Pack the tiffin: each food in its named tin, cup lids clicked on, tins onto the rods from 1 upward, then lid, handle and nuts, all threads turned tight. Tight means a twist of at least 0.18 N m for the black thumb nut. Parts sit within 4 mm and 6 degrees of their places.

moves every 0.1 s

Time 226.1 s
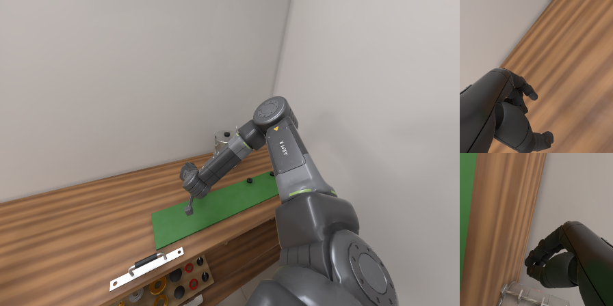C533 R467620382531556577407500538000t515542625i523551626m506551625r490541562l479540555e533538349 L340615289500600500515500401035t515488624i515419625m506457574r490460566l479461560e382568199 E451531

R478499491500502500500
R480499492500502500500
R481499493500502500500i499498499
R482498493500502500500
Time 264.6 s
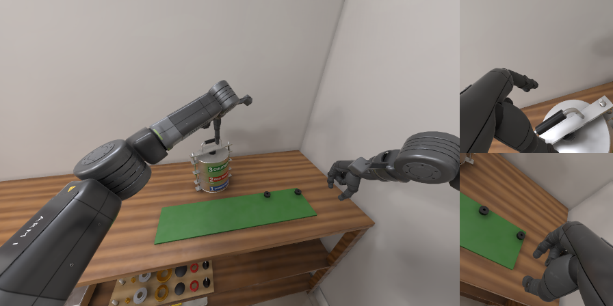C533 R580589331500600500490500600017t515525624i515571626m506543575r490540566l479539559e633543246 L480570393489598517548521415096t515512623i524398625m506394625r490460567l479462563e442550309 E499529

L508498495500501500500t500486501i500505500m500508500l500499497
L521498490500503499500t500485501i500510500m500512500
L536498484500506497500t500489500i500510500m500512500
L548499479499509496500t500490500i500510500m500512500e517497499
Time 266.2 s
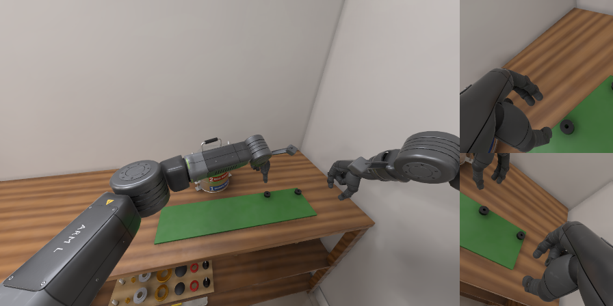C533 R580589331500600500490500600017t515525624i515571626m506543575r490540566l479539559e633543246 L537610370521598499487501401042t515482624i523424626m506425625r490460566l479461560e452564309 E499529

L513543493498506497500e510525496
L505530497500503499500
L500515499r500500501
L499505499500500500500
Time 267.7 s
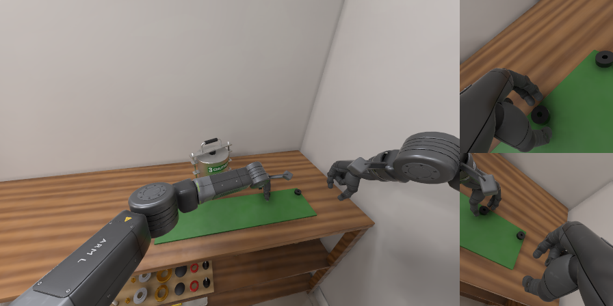C533 R580589331500600500490500600017t515525624i515571626m506543575r490540566l479539559e633542246 L541633368524597495481500402042t515482624i523424626m506425625r490460566l479461560e455577307 E499529

hold
hold
Lt500498500i500504499m500503500
Lt500495500i500507499m500505500
Li500506500
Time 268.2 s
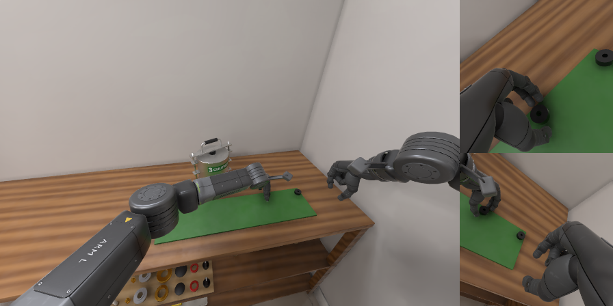C533 R580589331500600500490500600017t515525624i515571626m506543575r490540566l479539559e633542246 L541633368524597495481500402037t515480624i523428625m506427625r490460566l479461560e455577307 E499529

Lt500496500i500504500m500505500
Lt500496500i500504500m500505500
L499499499i500505500m501500500
Lt500496500m500499500
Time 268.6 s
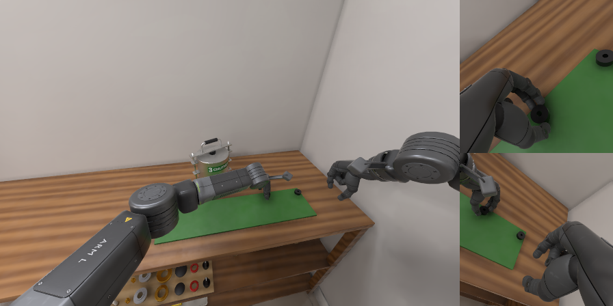C533 R580589331500600500490500600017t515525624i515571626m506543575r490540566l479539559e633543246 L541633369524597495481500402027t515475624i524434625m506432625r490460566l479461560e455577307 E499529

Lt500496500i500505500
Lt500498499i500501499m500503499r500500499l500500499
Lt500494499i499503499m500506499r500500497l500500497
Lt501492498i499503499m500505499l501500497
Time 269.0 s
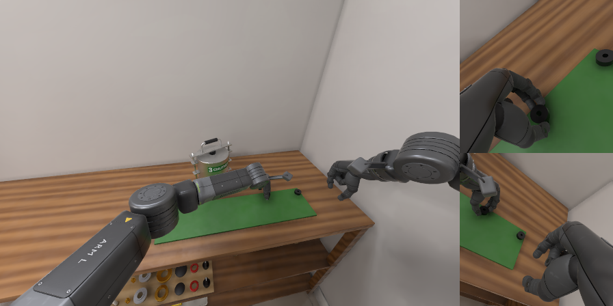C533 R580589331500600500490500600017t515525624i515571626m506543575r490540566l479539559e633543246 L541633369524597495481500402024t515473624i524435625m506434625r490460565l478461559e455577307 E499529

Li499505499r500500497l501499497
Lr500500497l501499497
Lt500495499i500504499r500500497
L499497499r500500497l500500498
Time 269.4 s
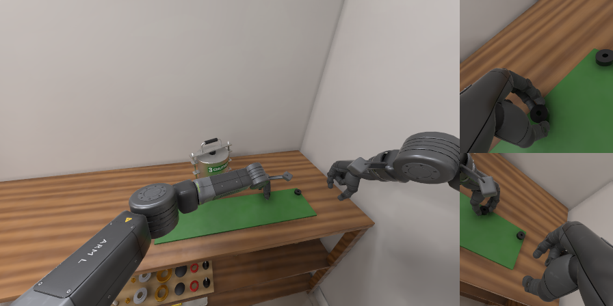C533 R580589331500600500490500600017t515525624i515571626m506543575r490540566l479539559e633542246 L541633368524597495481500402023t515473624i524435625m506434625r490460561l479460555e455577307 E499529

L499488499r500499498l500499498
L498476499500499500500
L493466499500494500500
L488460499500489500500r499499499e491477505
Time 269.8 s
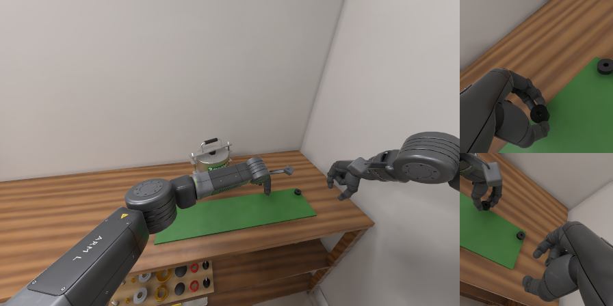C533 R580589331500600500490500600017t515525624i515571626m506543575r490540566l479539559e632542246 L540624368524597496485500401023t515473624i524435625m506434625r491459559l479459553e454573308 E499529

L484458499500485500500e492474505
L482459499500482500500t501494499i499504499e495475503
L483461499500481500500t501493499i499505499r500499499l500500499
L485464498500480500500t501492498m500503499
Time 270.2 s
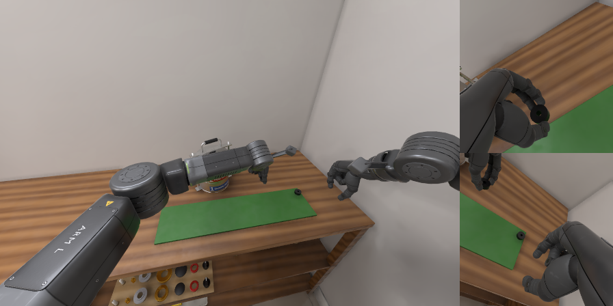C533 R580589331500600500490500600017t515525624i515571626m506543575r490540566l479539559e633543246 L533607369525597503510500401023t515473624i524435625m506434625r490459558l479459553e450563309 E499529

L486466498500480501500r500499498l500500498
L486466499500480501500i499506498m500504499r500499498l500499499
L485466499500481500500
L486466498500481500500e509473497
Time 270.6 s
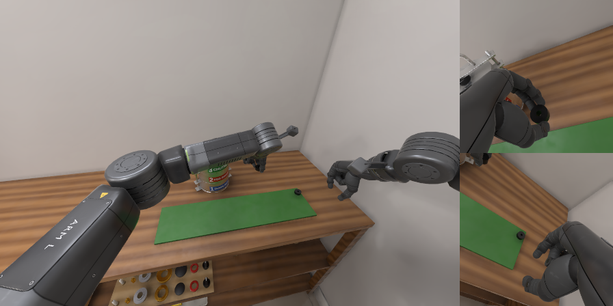C533 R580589331500600500490500600017t515525624i515571626m506543575r490540566l479539559e632543246 L527593369523597510539500408022t515473624i524436625m506435625r490457556l478458551e452555309 E499529

L485465498500480500500i500504499m500502499e510466495
L484463499500481501500t501493499m500502500
L483461499500482501500t501494499r500500501l501501501e512473493
L484462499500484500500t501493499e511471491
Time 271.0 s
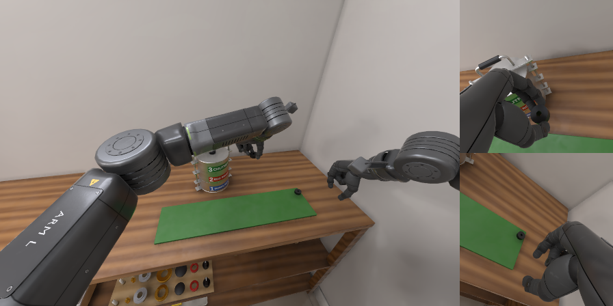C533 R580589331500600500490500600017t515525624i515571626m506543575r490540566l479539559e632542246 L520578369518597516564500423023t515473624i524436625m506435625r490457557l478458552e456542307 E499529

L486468499500489500500t501494499m500502499r500500501e508476493
L489476499500493500500
L494487499
L498495499
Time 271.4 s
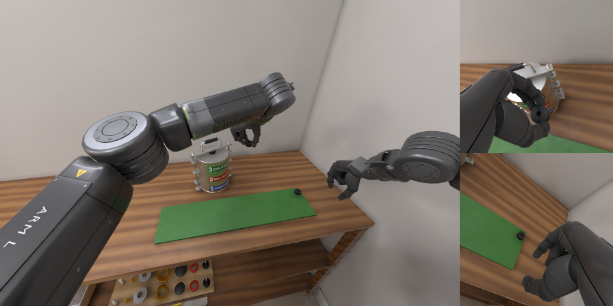C533 R580589331500600500490500600017t515525624i515571626m506543575r490540566l479539559e633542246 L516567369517597518572500431023t516473624i524436625m506435625r490458558l479459552e458535304 E499529

hold
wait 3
L498499498
hold
hold
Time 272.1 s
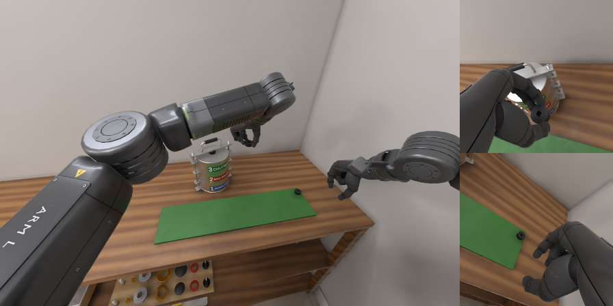C533 R580588331500600500490500600017t515525624i515571626m506543575r490540566l479539559e633542246 L516567369517597518572500431023t516473624i524436625m506435625r490458558l479459552e457535304 E499529

L499499499
hold
B500500501
B503500509
B507500525
B512500542
